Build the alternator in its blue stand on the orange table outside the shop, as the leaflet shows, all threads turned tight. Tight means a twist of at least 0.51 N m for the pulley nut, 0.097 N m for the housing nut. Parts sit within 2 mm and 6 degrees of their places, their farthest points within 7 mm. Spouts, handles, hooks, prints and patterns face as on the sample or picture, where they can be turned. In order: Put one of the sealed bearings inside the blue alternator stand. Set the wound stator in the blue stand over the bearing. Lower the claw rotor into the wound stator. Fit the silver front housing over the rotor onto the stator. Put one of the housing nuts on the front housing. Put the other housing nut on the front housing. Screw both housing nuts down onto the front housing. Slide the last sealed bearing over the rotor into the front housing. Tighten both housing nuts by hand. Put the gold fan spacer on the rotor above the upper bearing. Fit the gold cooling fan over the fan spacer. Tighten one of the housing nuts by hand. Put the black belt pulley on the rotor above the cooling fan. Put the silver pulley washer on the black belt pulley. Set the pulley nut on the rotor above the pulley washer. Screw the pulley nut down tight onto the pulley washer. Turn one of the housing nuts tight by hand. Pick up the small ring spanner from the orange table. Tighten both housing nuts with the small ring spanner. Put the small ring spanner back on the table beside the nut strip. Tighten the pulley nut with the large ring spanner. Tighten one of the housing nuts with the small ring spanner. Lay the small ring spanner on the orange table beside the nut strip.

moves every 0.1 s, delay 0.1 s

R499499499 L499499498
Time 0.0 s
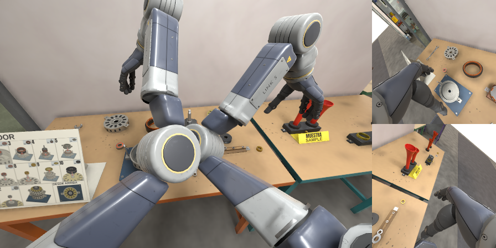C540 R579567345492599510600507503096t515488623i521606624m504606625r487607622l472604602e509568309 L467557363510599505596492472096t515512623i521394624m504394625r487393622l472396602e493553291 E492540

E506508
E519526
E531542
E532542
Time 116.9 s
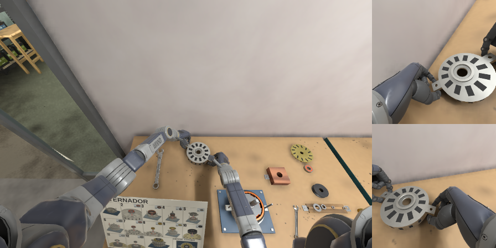C550 R536695345456584531558500582013t515527624i515566626m506543575r490540566l479539560e551634231 L502695371515598489442500418011t515472625i515435626m506457574r490460566l478461559e446616291 E500550

Rt500504500i500500499 Lt500495498i501509497
Lt501485495i502518494m500500497r500500498l501500498
Rt501507498i502489498m500500498r500500499l500500499 Lt502476491i504527490r500500497
Rt501515495i503479494m500500497r500500497l500500497 Lt503474490i505527489m500500497l501500497
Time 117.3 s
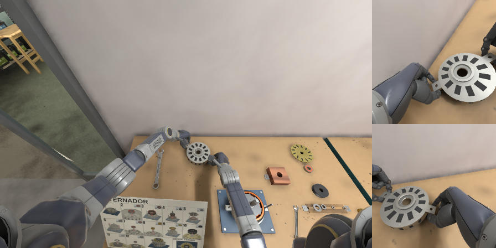C550 R536695345456584531558500582009t515530624i515566625m506543575r490540566l479539560e551634231 L502695371515598489442500418008t515471624i516438626m506457572r490460565l479461558e446616291 E500550

Rt503523492i505473490m500500497l501500497 Lm500500497r500500497
Rt503524491i504477491m500500497r500500497 Li495527488m500500497l500500498
R500499500t502525491i502476490m500500497r500500497l501501498 Li502527489m500500497r499500497l500500498
Rm500500497l500500498 Lt506474491i504526489m500500497r499500497l500499498
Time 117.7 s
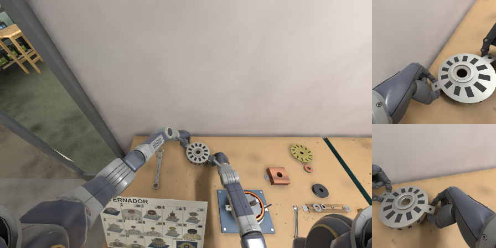C550 R536695345456584531558500582008t517530624i518562625m506544571r491540563l479539557e551634231 L502695371515598489442500418008t514470624i516439626m506457569r491460561l479461555e446616291 E500550

Rm500500497r500500497l500500498
Rm500500497l500500498 Lm500500497r500499497l500499498
Rt502524491m500500497r500500497l500501498
R500499499500500500500
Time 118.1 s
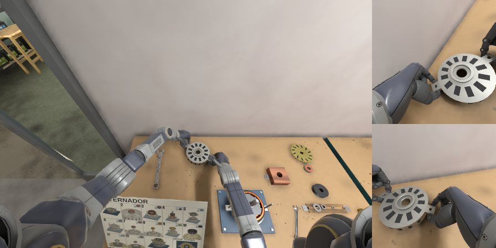C550 R537695345456584531558500582008t516530624i519562626m506544567r491540560l479540554e551634231 L502695370515598489442500419008t514471624i515439626m507457565r490459558l478459553e446616291 E500550

Rm500500497r499501498l500501498 Lm500499498r500499499l500499499
hold
hold
R499498499t502524491m500501499r500501499l500501499 Li505525489m500499499r500499499l500500499
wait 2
R499498498t503524491r500502499
hold
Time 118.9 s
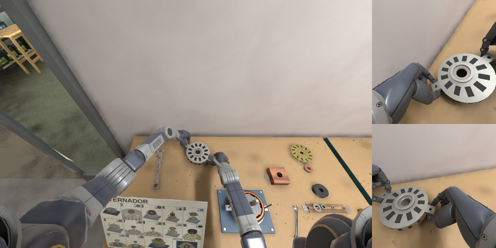C550 R536695345456584531558500581008t517530624i519562626m506545563r490541556l478542551e551634231 L502695371515598489442500419009t514471624i515439626m507455562r490458556l478458551e446616291 E500550

Lt507473490i504524490
R500498499
R500495500 L500495498
R499489500 L502489496i494526487
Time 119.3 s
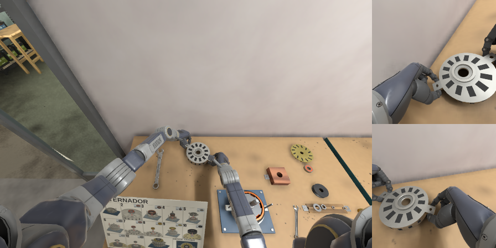C550 R537695345456584531558500581008t516530624i519562626m506545563r490543556l478542551e551634231 L501695371515598489443500418009t519472625i527440626m507455562r490458556l478458551e446616291 E500550

R498479500 L503480496
R498471500t505525491 L502471496
R499465499 L500464498t508473490i503523491
R499461498 L499461499e486497501
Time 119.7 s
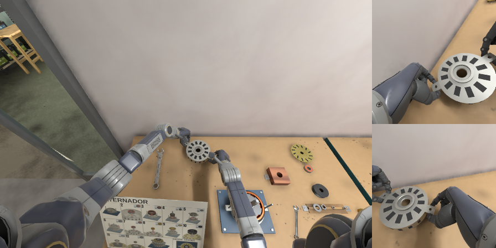C550 R536687345456584531558500581008t517530624i519562626m506545563r490543556l478542551e550634229 L502688370515598489442500418009t514472624i516440625m507455562r490458556l478458551e442617289 E500550

R500460498 L500459499e487496503
R500461499 L500460499t509472489e490495503
R500461499 L500461499e492494504
R500461499 L500461499
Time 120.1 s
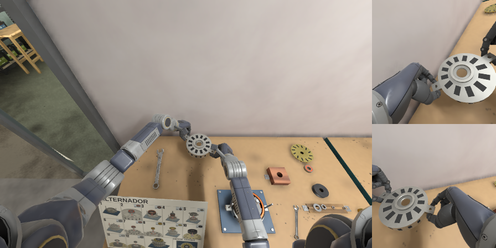C550 R537671345456584531558500581008t518530624i519562626m506545563r490543556l478542551e550634228 L502671370515598489442500419009t515471624i516439626m507455562r490458556l478458551e437616289 E500550

R500461499 L500460499
R499460499 L500460499
R499460498 L500461498
R500462499 L500462498
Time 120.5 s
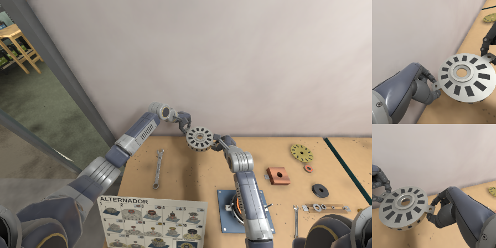C550 R537654345456584531558500581008t518530624i519562626m506545563r490543556l478542551e552634231 L501654370515598489442500419009t515471624i516439626m507455562r490458556l478458551e434614291 E500550

R500468499 L500467499
R500475499 L500474499
R500485498 L500486498
L500494499
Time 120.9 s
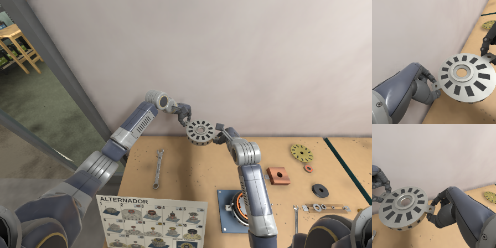C550 R537641345456584531558500581008t518530624i519562626m506545563r490543556l478542551e555635237 L501641370515598489442500419009t515470624i516438626m507455562r490458556l478458551e433610294 E500550

hold
hold
L500499498
R500499499
B498499500
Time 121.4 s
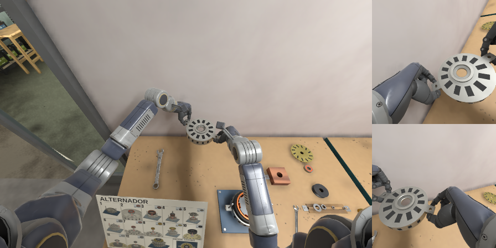C550 R537640345456584531558500582008t518530624i519562626m506545563r490543556l478542551e555635238 L501640370515598489442500419009t515470624i516438626m507455562r490458556l478458551e433610295 E500550

Rt504525491 B490494500
B479488500
B467482500
B458477500
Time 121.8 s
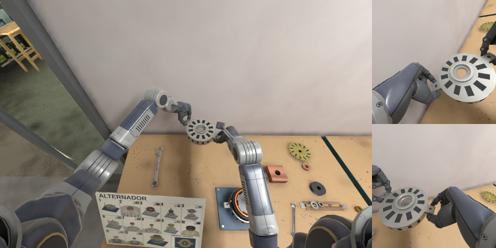C551 R537640343456584531558500582008t518531624i519563626m506545563r490543556l478542551e555635237 L502640369516598488442500419009t515470624i516438626m507455562r490458556l478458551e433610293 E500550

B452472500
B448470500
B445469500
L500500503500499500500 B445469501
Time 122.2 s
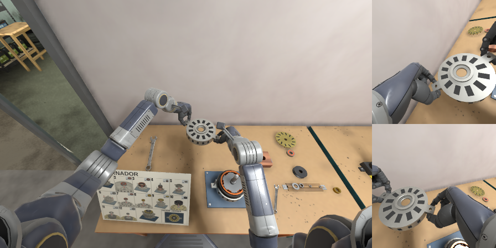C550 R537639345456584531558500581008t518531624i519563626m506545563r490543556l478542551e553635241 L501639370515598489442500419009t515470624i516438626m507455562r490458556l478458551e431610298 E500550

B449471501
L499499499t510473490i504525490 B454474500
B461478500
Rt505524490 B469482500
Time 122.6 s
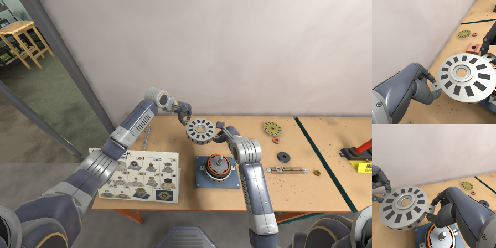C550 R536640345456584531558500582008t518531624i519563626m506545563r490543556l478542551e553635242 L501640371515598489442500419009t515471624i515439626m507455562r490458556l478458551e431610298 E500550

B480488500
B491495500
hold
hold
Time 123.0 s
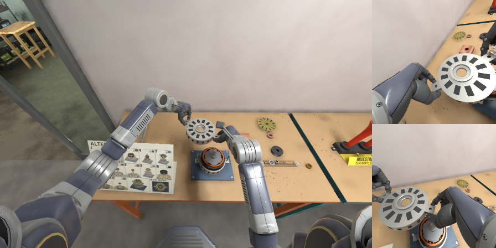C550 R536640346456584532558500582008t519531624i519563626m506545563r490543556l478542551e554635240 L501639371515598489442500419009t516471624i516439626m507455562r490458556l478458551e432610297 E500550

hold
hold
hold
hold
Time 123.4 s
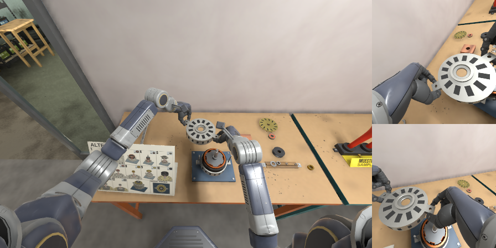C550 R537640344456584531558500582008t519531624i519563626m506545563r490543556l478542551e555635237 L502640370516598489442500419009t516471624i516439626m507455562r490458556l478458551e433610294 E500550

hold
hold
hold
R505499498500496500500 L502498493500496500500
